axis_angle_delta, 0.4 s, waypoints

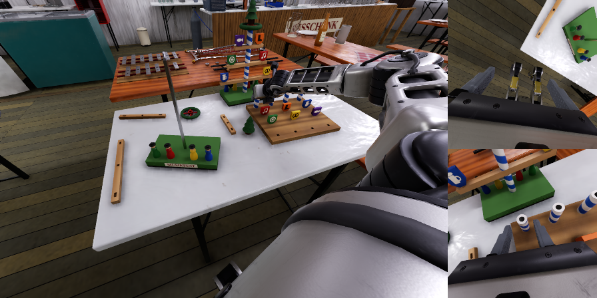R 559 -601 85, 68 -35 -65, -47 -89 0, 45. L 386 120 354, 0 0 -100, 0 -100 0, 110. Base. Head -38 45. Camera 104 -49 451, 56 -43 -71, -61 -79 0

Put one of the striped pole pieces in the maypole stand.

right position: 2.3 -1.3 -2.3; rotation: -0.40 -0.91 -0.06 0.5
left position: 0.0 0.0 0.0
base: 0.0 0.0 0.0
head: 0.1 -0.1
